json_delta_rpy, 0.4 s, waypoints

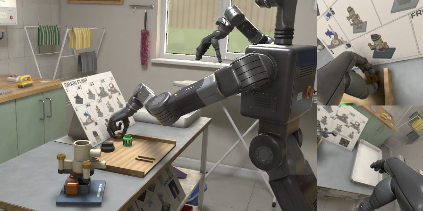R 393 -192 369, 0 0 -100, 100 0 0, 96, tips 15 -12 123, 21 106 124, 4 106 125, -13 107 122, -28 104 102. L 633 145 25, -1 0 -100, -74 -67 0, 19, tips 15 -30 124, 23 -64 125, 7 -64 125, -10 -40 61, -21 -40 55. Base. Camera -451 1282 539, 59 -77 -23, -79 -61 4

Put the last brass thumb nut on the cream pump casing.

{"right": {"position": {"x": 0.0, "y": -0.2, "z": 0.0}, "rotation": {"roll": -0.1, "pitch": 0.0, "yaw": 0.0}}, "left": {"position": {"x": 0.3, "y": -0.1, "z": 3.8}, "grip": 0.04, "thumb": {"thumb_x": 0.6, "thumb_y": -7.7, "thumb_z": -1.9}, "index": {"index_x": -0.6, "index_y": 3.5, "index_z": -0.8}, "middle": {"middle_x": -0.2, "middle_y": 4.0, "middle_z": -1.5}, "ring": {"ring_x": 0.0, "ring_y": -1.0, "ring_z": -4.0}, "little": {"little_x": -0.2, "little_y": -1.5, "little_z": -3.2}}, "base": {"forward": 0.0, "left": -0.1, "turn_left": 0.0}}
